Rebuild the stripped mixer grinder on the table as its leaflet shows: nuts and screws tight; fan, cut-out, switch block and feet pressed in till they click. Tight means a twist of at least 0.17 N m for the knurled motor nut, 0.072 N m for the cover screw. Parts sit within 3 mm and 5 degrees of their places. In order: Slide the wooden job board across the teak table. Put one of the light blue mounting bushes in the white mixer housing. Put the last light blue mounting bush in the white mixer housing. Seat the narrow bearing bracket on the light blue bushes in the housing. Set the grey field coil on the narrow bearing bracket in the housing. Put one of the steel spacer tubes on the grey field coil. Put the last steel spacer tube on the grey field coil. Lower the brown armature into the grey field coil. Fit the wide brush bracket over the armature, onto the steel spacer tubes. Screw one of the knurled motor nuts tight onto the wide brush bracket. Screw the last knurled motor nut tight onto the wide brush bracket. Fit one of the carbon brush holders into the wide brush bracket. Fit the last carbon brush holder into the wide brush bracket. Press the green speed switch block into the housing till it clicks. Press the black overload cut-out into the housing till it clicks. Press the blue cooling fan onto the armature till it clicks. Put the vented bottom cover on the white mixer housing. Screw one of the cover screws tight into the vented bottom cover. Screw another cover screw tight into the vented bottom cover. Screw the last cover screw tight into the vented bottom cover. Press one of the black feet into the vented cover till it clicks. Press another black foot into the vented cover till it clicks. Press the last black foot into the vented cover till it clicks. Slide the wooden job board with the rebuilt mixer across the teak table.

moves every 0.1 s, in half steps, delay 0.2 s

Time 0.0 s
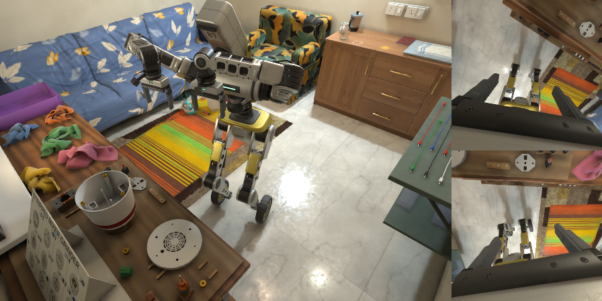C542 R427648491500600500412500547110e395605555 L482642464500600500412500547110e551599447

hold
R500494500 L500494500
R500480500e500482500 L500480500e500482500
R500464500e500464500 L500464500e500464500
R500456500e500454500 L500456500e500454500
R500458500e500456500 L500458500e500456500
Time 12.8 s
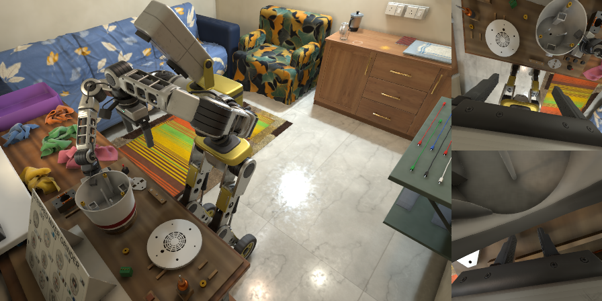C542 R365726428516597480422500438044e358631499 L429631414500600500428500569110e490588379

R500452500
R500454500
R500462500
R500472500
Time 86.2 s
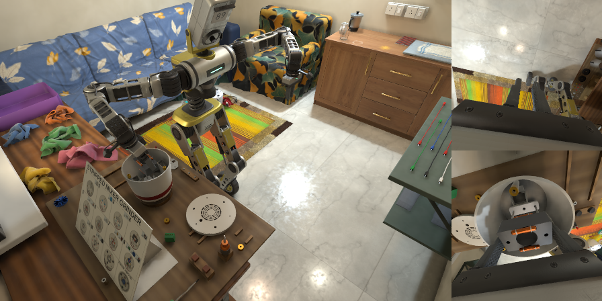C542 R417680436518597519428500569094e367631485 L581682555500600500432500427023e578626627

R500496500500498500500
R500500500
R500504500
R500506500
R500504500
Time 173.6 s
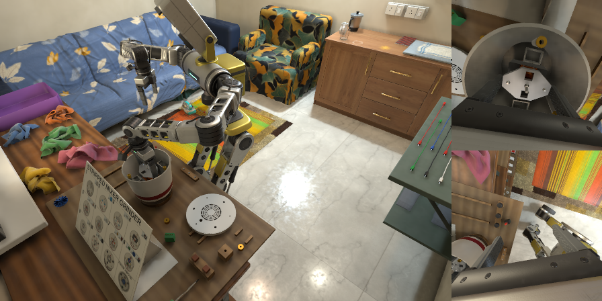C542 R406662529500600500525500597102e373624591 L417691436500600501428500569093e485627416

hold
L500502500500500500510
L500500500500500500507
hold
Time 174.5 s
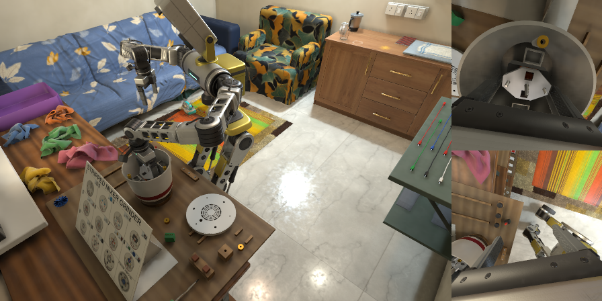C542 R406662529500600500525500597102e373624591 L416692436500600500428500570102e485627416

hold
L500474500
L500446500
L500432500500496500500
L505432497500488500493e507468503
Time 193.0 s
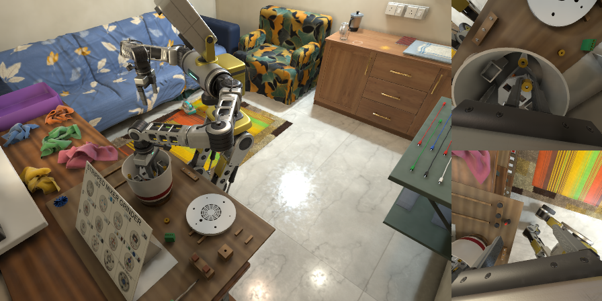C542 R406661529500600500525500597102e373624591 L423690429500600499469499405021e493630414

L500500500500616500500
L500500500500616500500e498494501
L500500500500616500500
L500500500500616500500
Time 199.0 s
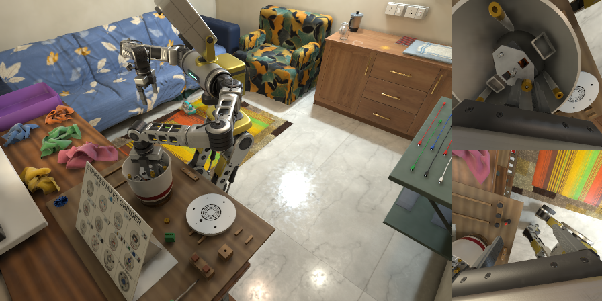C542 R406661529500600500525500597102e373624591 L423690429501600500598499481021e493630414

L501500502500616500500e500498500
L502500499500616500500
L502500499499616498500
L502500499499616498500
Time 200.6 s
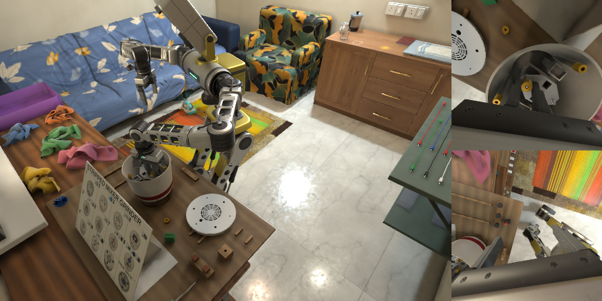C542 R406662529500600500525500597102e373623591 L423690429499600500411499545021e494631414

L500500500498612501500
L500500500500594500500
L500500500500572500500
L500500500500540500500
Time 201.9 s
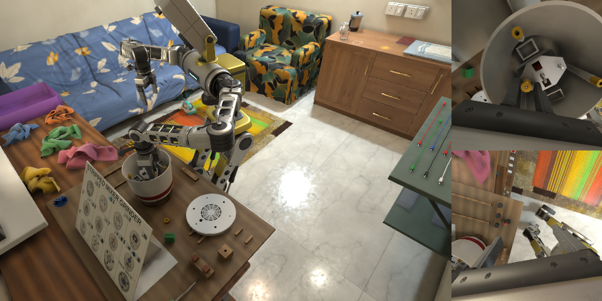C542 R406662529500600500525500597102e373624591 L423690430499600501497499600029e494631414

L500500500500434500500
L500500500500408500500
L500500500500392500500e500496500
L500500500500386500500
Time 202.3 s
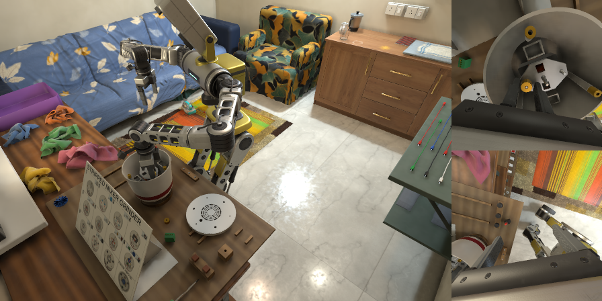C542 R406662529500600500525500597102e373624591 L423690430499600501472499596029e494631414

L500500500500386500500
Re502500499 L500500500500384500500e500496500
L500500500500384500500
L500498500501384502500
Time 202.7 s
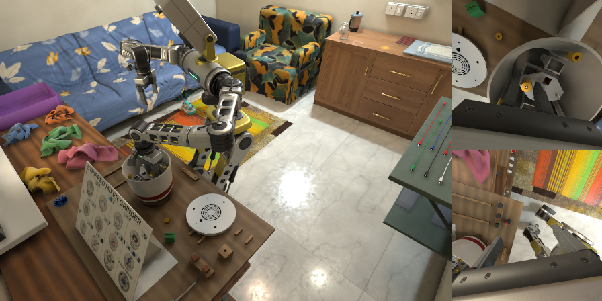C542 R406662529500600500525500597102e373623591 L423690429499600500411499546029e494631414

L500500500501384502500
L501500497500384500500
L499500498500384500500e496496501
L500500500500384500500
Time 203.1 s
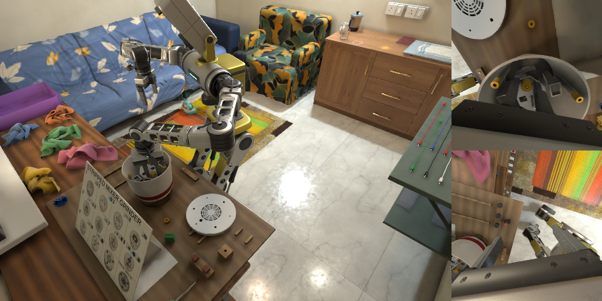C542 R406662529500600500525500597102e373623591 L423690429499600499407499463029e494631414

L501500502500384500500
L500502500500384500500
L500500500500384500500e498492501
L502500499500384500500
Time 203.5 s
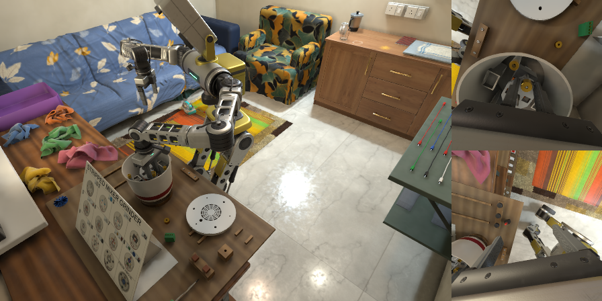C542 R406662529500600500525500597102e373623591 L423690429500600499467499406029e493630414

L500498500500384500500
L500500500500384500500
L501500502500384500500
L500500500500384500500
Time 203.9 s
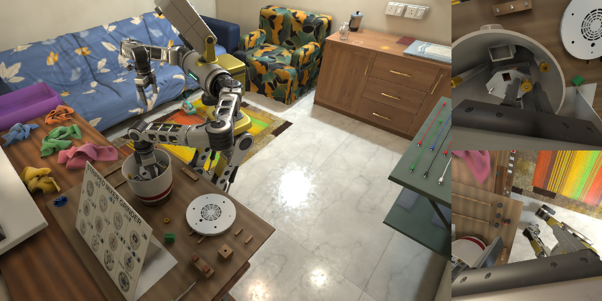C542 R406661529500600500525500597102e373623591 L423690429501600499549499413029e493630414

L500500500500384500500e500496500
L500500500500384500500
L500500500500386500500
L500500500500386500500
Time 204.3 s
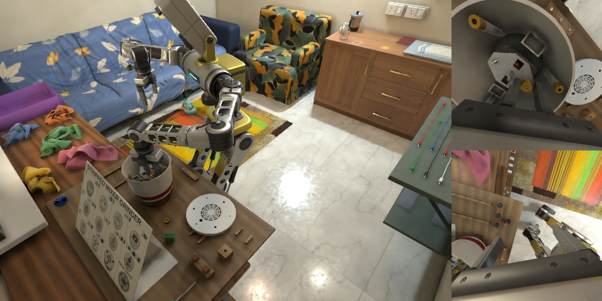C542 R406661529500600500525500597102e373623591 L423690429501600500600499491029e493630414

L500500500500388500500e504496499
L500500500500404500500
L500500500500428500489
L500500500500460500500
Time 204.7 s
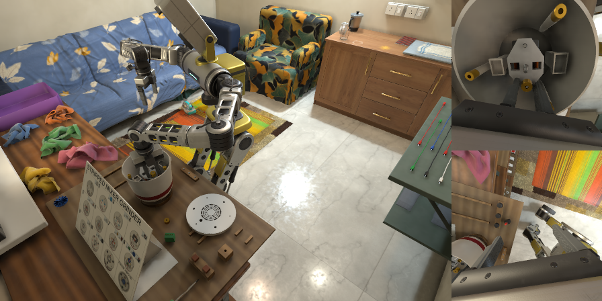C542 R406662529500600500525500597102e373623591 L423690429501600501580499560029e493630414

hold
hold
L500500500500506500496
L500500500500534500500
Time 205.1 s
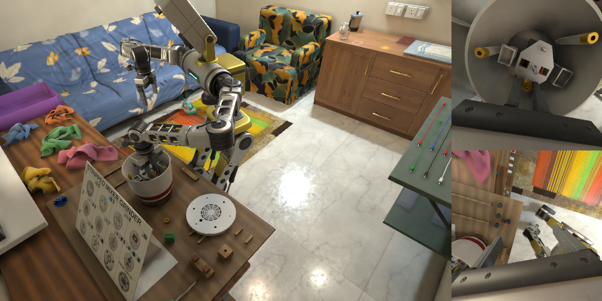C542 R406662529500600500525500597102e373623591 L423690429500600501556499583021e493630414

L500500500500566500500
L500500500500592500500
L500500500500608500500e500498500
L500500500500614500500
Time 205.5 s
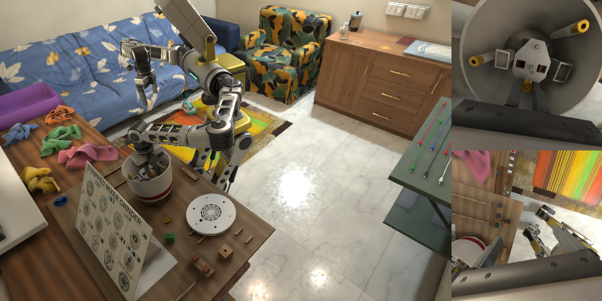C542 R406662529500600500525500597102e373623591 L423690429500600501574499567021e493630414

L500500500500616500500
L500500500500616500500
L500500500500616500500e498494501
L500500500500616500500
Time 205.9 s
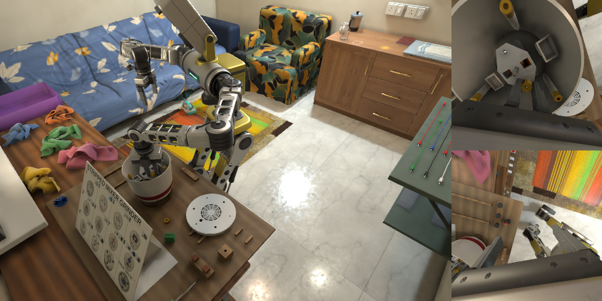C542 R406662529500600500525500597102e373623591 L423690429501600500598499481021e493630414

L500500500500616500500
L500500500500616500500
L500500500500616500500
L500500500500616500500
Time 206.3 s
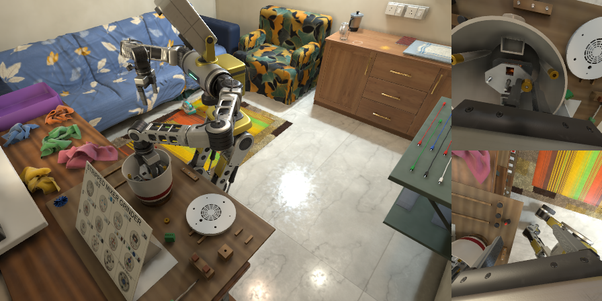C542 R406662529500600500525500597102e373623591 L423690429501600500559499420021e493630414

L500500500500616500500e500498500
L500500500500616500500
L500500500500616500500
L500500500498616501500
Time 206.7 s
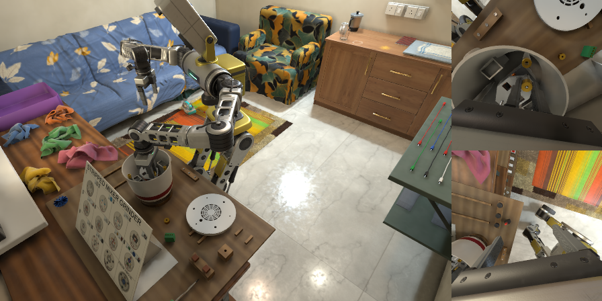C542 R406661529500600500525500597102e373623591 L423690429500600499478499402021e493630414

L500500500498616501500e503494501
L500500500500616500500
L500500500500616500500
L500500500500616500500
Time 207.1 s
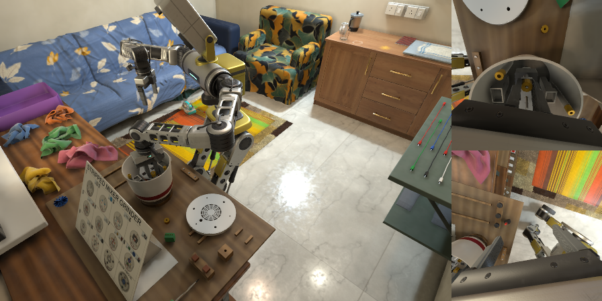C542 R406662529500600500525500597102e373623591 L423690429499600499412499452021e494630414

L500500500500616500500
L500500500500616500500
L500500500500616500500e500496500
L500502500500616500500
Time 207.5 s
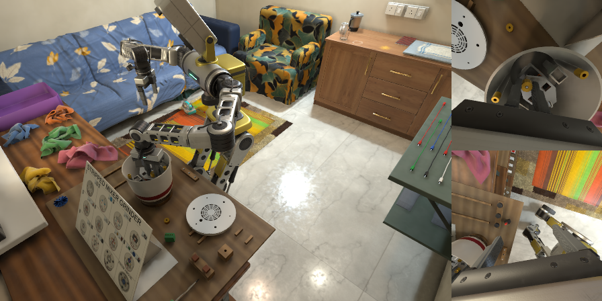C542 R406661529500600500525500597102e373623591 L423690429499600500406499535021e494631414

L500502500500612500500
L500502500500594500500
L500500500500570500500
L500500500500540500500
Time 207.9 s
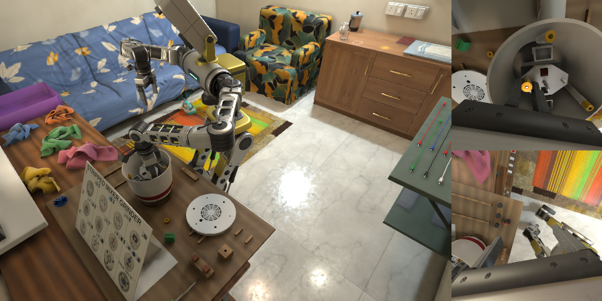C542 R406662529500600500525500597102e373623591 L423690429499600501464499593021e494631414

hold
hold
hold
L500500500500500500510
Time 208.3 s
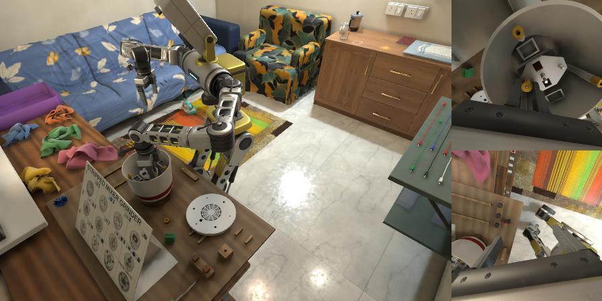C542 R406662529500600500525500597102e373623591 L423690429500600501497499600021e494631414

L500500500500500500508
hold
hold
L500500500500482500500
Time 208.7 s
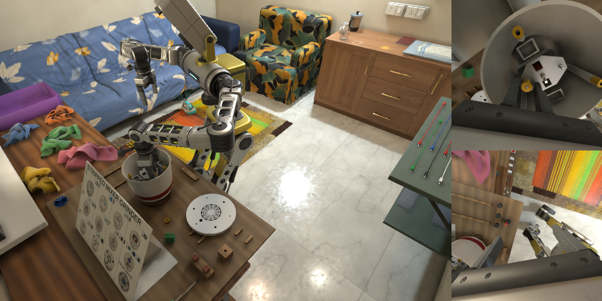C542 R406662529500600500525500597102e373623591 L423690429500600501497499600029e494631414

L500500500500448500500
L500500500500418500500e498492501
L500500500500396500500
L498500501500384500500
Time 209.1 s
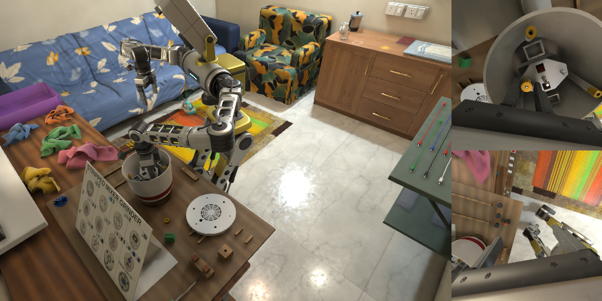C542 R406662529500600500525500597102e373623591 L423690429499600501472499596029e494631414

L500500500500382500500
L500500500500382500500
L500500500500380500500
L500500500500380500500e500494500
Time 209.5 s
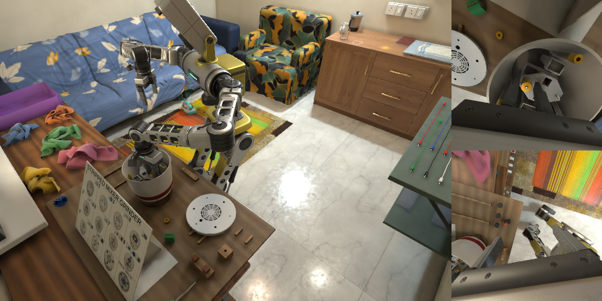C542 R406662529500600500525500597102e373623591 L423690429499600500410499543029e494631414

L500500500500382500500
L500500500500382500500
L502502499500380500500
L499500498500380500500
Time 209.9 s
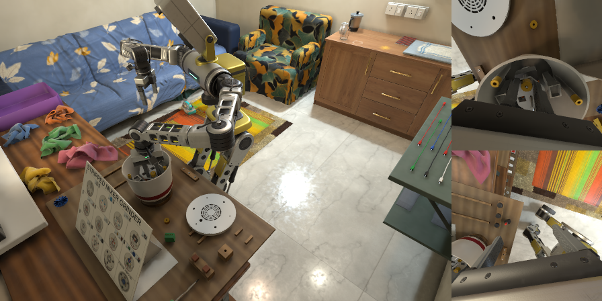C542 R406662529500600500525500597102e373623591 L423690429500600499414499449029e494630414

L500500500500380500500e500496500
L500500500500380500500
L500498500500382500500
L500500500500394500500
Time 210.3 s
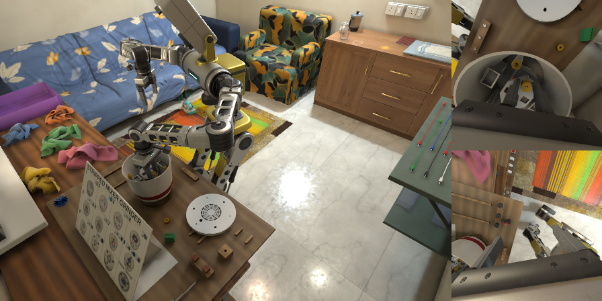C542 R406661529500600500525500597102e373623591 L423690429500600499475499403029e493630414

L500500500500414500500
L500500500500442500471
L500500500499474498500e500494500
hold
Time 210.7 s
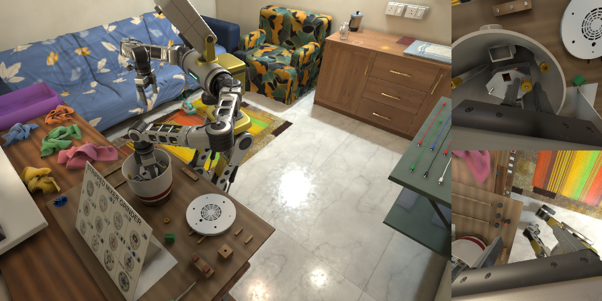C542 R406662529500600500525500597102e373623591 L423690429501600500544499410026e493631414

hold
L502500499500516500500
L502500499500546500500
L500500500500576500500
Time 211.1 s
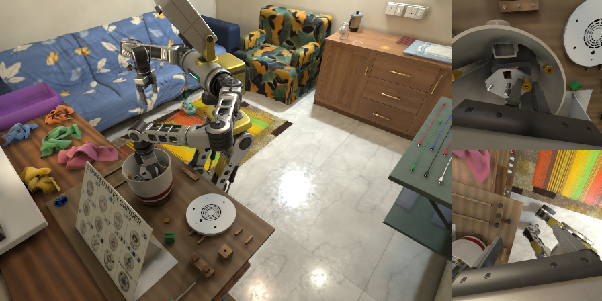C542 R406662529500600500525500597102e373623591 L423690429501600500546499411020e493630414

L500500500500594500500
L500500500500604500500
L500500500498606501500e503492501
L500500500498608501500
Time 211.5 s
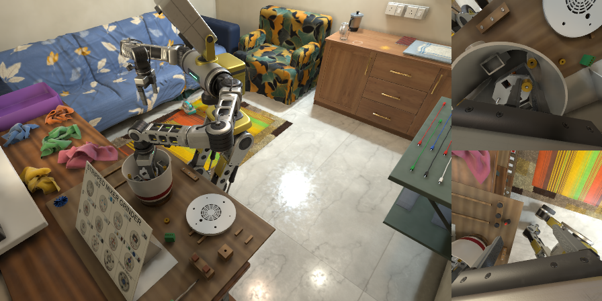C542 R406662529500600500525500597102e373623591 L423690429500600499493499400020e493631414

L500500500500608500500
L500500500500608500500
L500500500500608500500
L500500500498608501500
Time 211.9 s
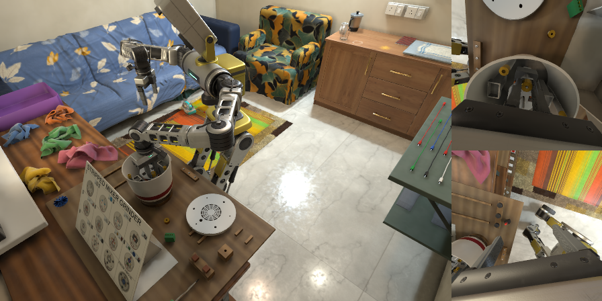C542 R406661529500600500525500597102e373623591 L423690429499600499418499443020e494630414

L500500500498608501500
L500500500500608500500e500498500
L500500500500606500500
L500500500500606500500
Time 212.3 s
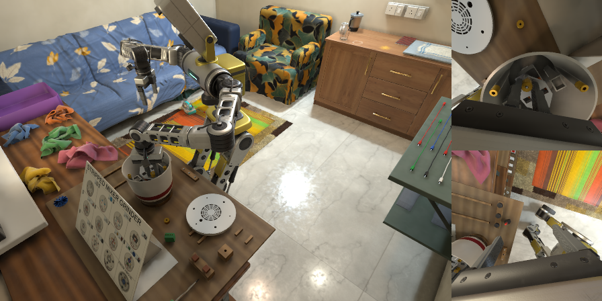C542 R406662529500600500525500597102e373623591 L423690429499600500400499509020e494631414

L500500500500608500500
L500500500500598500500
L500500500500578500500e498494501
L500500500500552500500
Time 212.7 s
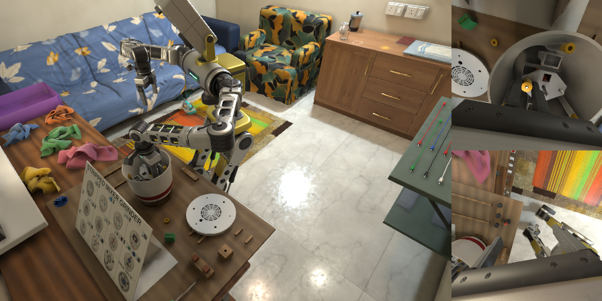C542 R406662529500600500525500597102e373623591 L423691429499600501435499576020e494631414

L500500500500526500500
hold
hold
L501500502500520500500
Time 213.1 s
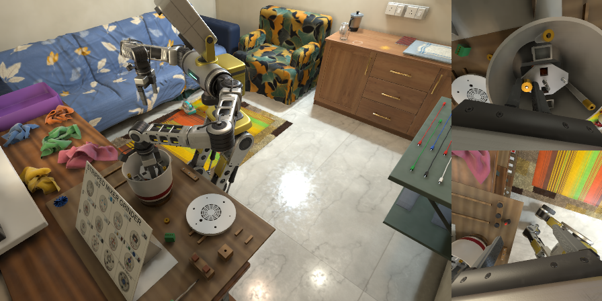C542 R406662529500600500525500597102e373623591 L423691429499600501462499592020e494630414

L501500502500536500500
L501500502500530500500
hold
hold
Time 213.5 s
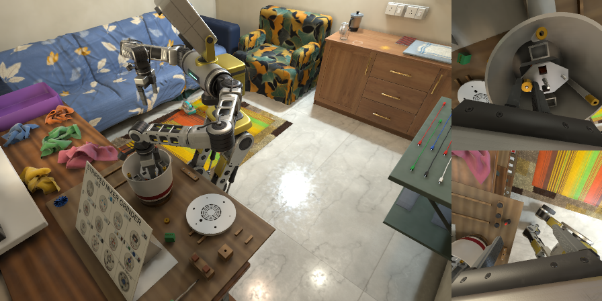C542 R406662529500600500525500597102e373623591 L423691429499600501476499597020e494631414

L501500502502502499510
L501500502502502499508
L500500500
hold
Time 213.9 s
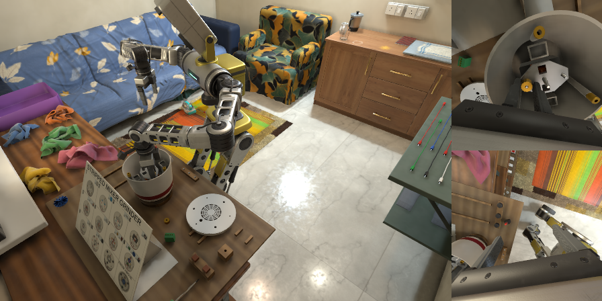C542 R406662529500600500525500597102e373623591 L423691430500600501478499598030e494631414

hold
hold
L500474500
L502452499500498500500
L503452491498482501500
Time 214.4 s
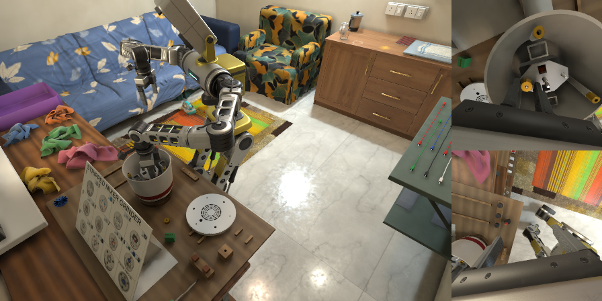C542 R406662529500600500525500597102e373623591 L423691429500600501479499598028e494631414

L506464481500464500503
L509466474500448500500
L513464469500438500504
L513466467500434500500
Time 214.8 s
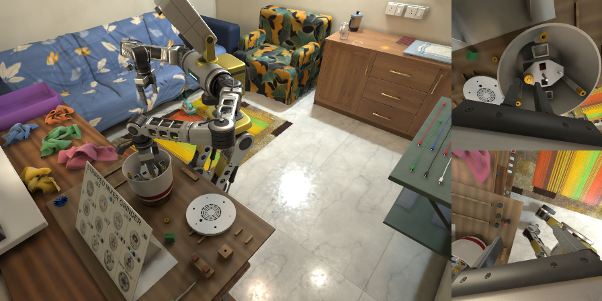C542 R406662529500600500525500597102e373623591 L424682428499600501466499594028e495628414

L512470465500434500500e517484500
L512476465500434500500
L513482467500434500504
L513490467500434500500
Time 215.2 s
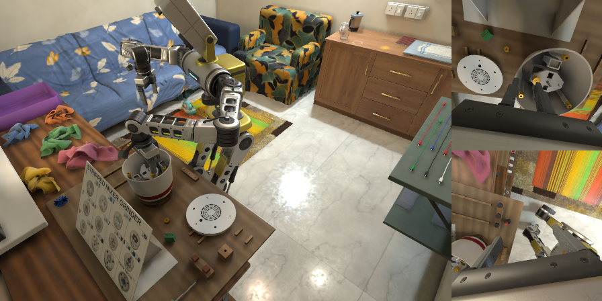C542 R406662529500600500525500597102e373623591 L426674421499600501427499568032e499625414

L512498465499434498500
L513510467499434498500
L513524469500434500503
L511540470500434500500
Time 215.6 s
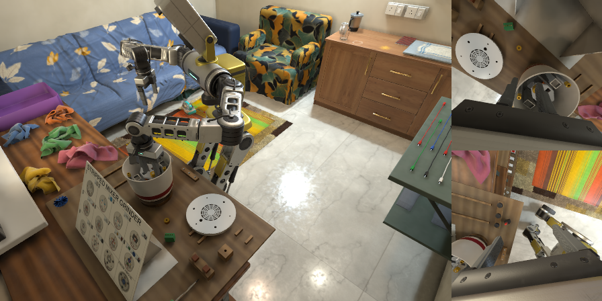C542 R406662529500600500525500597102e373623591 L429672413499600500403499526036e501625414

L511552473500434500500
L510564476500434500500
L509574477500434500500e504512499
L508584480500434500500e502516499
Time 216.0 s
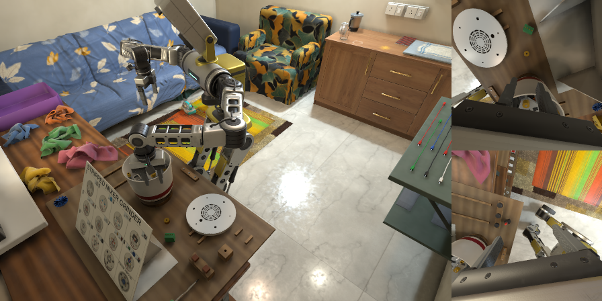C542 R406662529500600500525500597102e373623591 L432681406500600500404500471039e504629413

L508588480500436500504
L509592482500434500500
L506588481498436501500
L506578484498444501500
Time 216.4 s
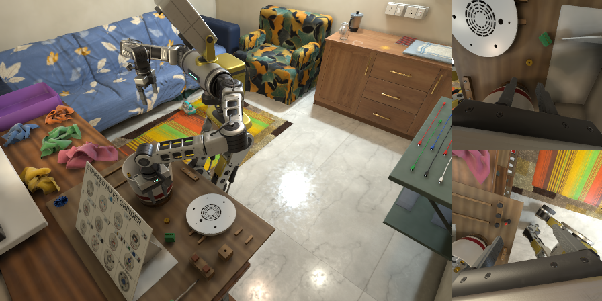C542 R406662529500600500525500597102e373623591 L434697402500600500425500434043e504632413

L505566487500456500500
L504550492500472500500
L501534497500488500500
L500518500500496500500
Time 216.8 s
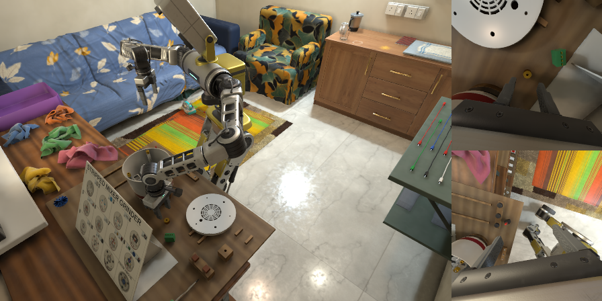C542 R406662529500600500525500597102e373623591 L435714399500600500458500409043e502638413

hold
hold
hold
L500512500
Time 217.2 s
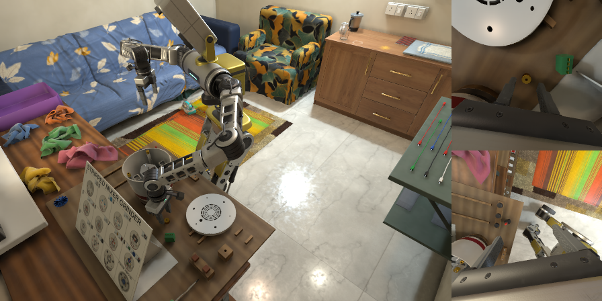C542 R406662529500600500525500597102e373623591 L435719399501600500464500407043e501639413

L500528500498500501500
L501534502
L501530502
L500520500
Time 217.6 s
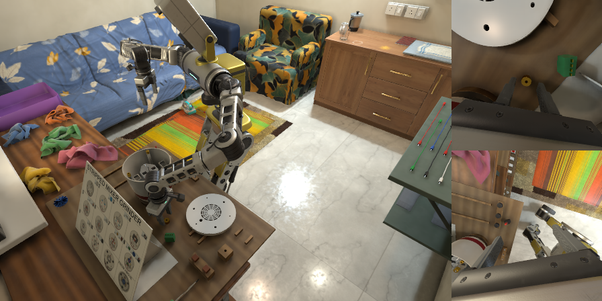C542 R406662529500600500525500597102e373623591 L435723399500600499464500407043e501640414

L500514500
hold
L500502500
hold
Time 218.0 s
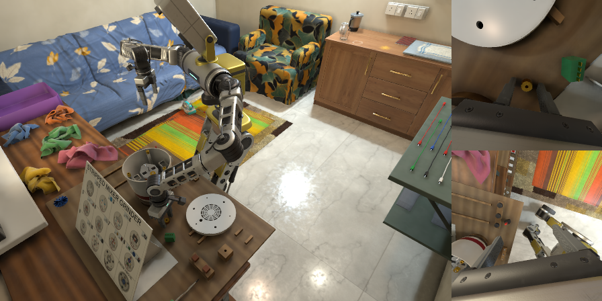C542 R406662529500600500525500597102e373623591 L435727399500600499464499407043e500642414

hold
L498502501501500502460
L498502501503502501460
L499502498502500499468
L500500500500500500500
L500500500
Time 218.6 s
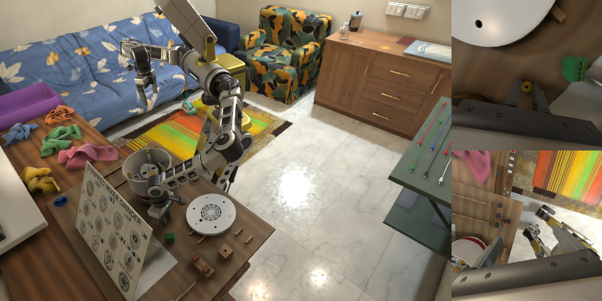C542 R406662529500600500525500597102e373623591 L435727399500600500463500407020e500643414

L500500500
hold
hold
L500488500
L501474502500498500500
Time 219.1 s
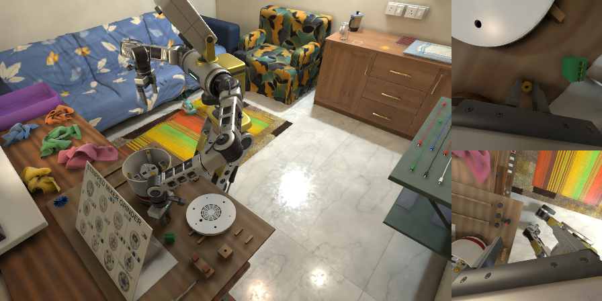C542 R406662529500600500525500597102e373623591 L435727399500600500463500407020e499643414

L512456506500492500500
L523440513500484500500
L534420518500474500500
L536408521502464499500e556462500
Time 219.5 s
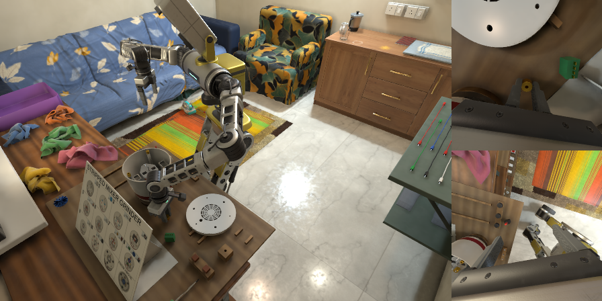C542 R406662529500600500525500597102e373623591 L437720400500600500467500406020e502641414

L535408522502452499500
L527414522502440499500
L519430521502434499500
L510444515502432499500
